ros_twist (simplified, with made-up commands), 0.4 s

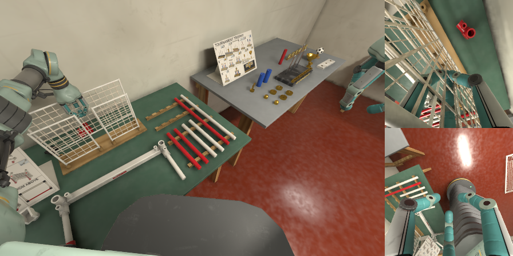R 405 -329 485, 0 0 -100, -99 10 0, 40, tips 0 -28 147, 25 14 147, -24 14 147. L 577 550 209, 0 0 -100, 71 70 0, 0, tips 0 6 146, 5 -2 146, -5 -2 146. Base. Head 5 49. Camera 104 7 709, 65 6 -76, 9 -100 0

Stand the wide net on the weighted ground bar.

right_twist: {linear: {x: 0.000, y: 0.000, z: 0.000}, angular: {x: 0.00, y: 0.00, z: 0.00}}
right_gripper: {position: 0.041}
right_thumb: {thumb_x: 0.000, thumb_y: 0.000, thumb_z: 0.000}
right_index: {index_x: 0.000, index_y: 0.000, index_z: 0.000}
right_middle: {middle_x: 0.000, middle_y: 0.000, middle_z: 0.000}
left_twist: {linear: {x: 0.011, y: -0.006, z: 0.011}, angular: {x: 0.03, y: -0.05, z: 0.00}}
left_gripper: {position: 0.024}
left_thumb: {thumb_x: 0.000, thumb_y: -0.003, thumb_z: -0.003}
left_index: {index_x: -0.006, index_y: 0.004, index_z: -0.008}
left_middle: {middle_x: 0.004, middle_y: 0.003, middle_z: -0.004}
cmd_vel: {linear: {x: 0.000, y: 0.000}, angular: {z: 0.000}}
head: {pan: 0.00, tilt: 0.00}
